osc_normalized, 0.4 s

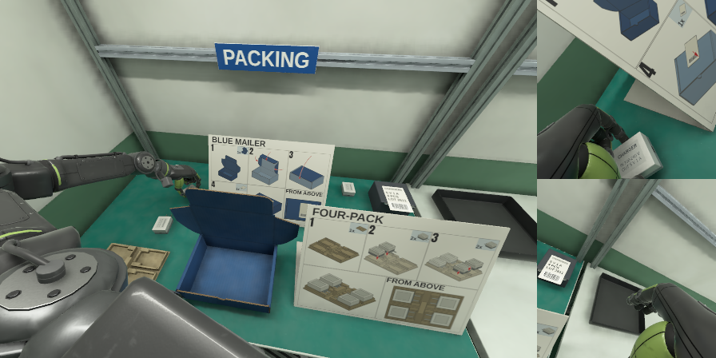R 485 -389 387, 0 0 -100, 100 0 0, 96, tips 15 -12 123, 21 106 124, 4 106 125, -13 107 122, -28 104 102. L 410 530 59, -1 1 -100, -97 24 1, 26, tips 15 -17 124, 15 -74 125, 6 -43 64, -10 -40 58, -21 -40 52. Base. Camera 96 38 627, 63 31 -71, 45 -89 0

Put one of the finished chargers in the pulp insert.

[-0.003, 0.000, 0.002, 0.000, 0.000, 0.000, -1.00, 0.000, 0.000, 0.000, 0.000, 0.000, 0.000, 0.000, 0.000, 0.000, 0.000, 0.000, 0.000, 0.000, 0.000, 0.000, -0.517, -0.109, 0.191, 0.009, -0.001, 0.275, 0.75, -0.005, 0.015, 0.000, 0.000, -0.014, 0.002, 0.000, -0.006, 0.000, 0.002, -0.013, -0.007, -0.003, -0.007, -0.006, 0.000, 0.000, 0.000]
